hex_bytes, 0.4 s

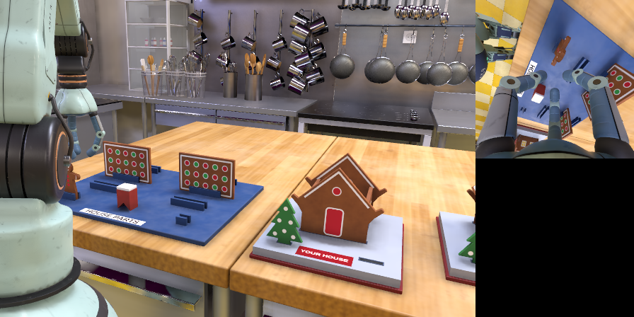R -369 249 892, 1 100 -1, 40 0 92, 30, tips 0 -23 147, 20 12 147, -20 11 146. Base. Camera 385, 1 28 96, 100 -3 0

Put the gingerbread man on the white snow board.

93E802807800800800CA2800800800800800800800800800800800800
